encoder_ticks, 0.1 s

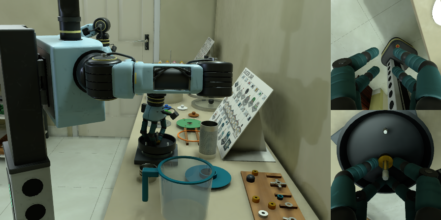R joints 91 32 -103 127 -95 75 65, 310 -41 64, -4 6 -100, -86 -50 0, 19, tips 19 -18 131, 19 17 131, -19 6 131, -19 -6 132. L joints 125 106 -101 134 -81 113 -30, 289 392 215, 0 0 -100, 50 -86 0, 21, tips 18 19 131, 19 -19 131, -19 -19 131, -19 19 131. Torso joints 679. Base. Camera -199 -992 521, 48 82 -31, 87 -50 2
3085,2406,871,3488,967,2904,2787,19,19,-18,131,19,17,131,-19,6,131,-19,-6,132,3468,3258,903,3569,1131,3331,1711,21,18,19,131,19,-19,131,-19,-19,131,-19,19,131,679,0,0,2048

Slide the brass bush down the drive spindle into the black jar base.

3085,2407,869,3488,965,2902,2787,27,19,-23,131,19,22,131,-19,11,131,-19,-10,132,3468,3258,902,3568,1131,3330,1711,21,18,19,131,19,-19,131,-19,-19,131,-19,19,131,679,0,0,2048
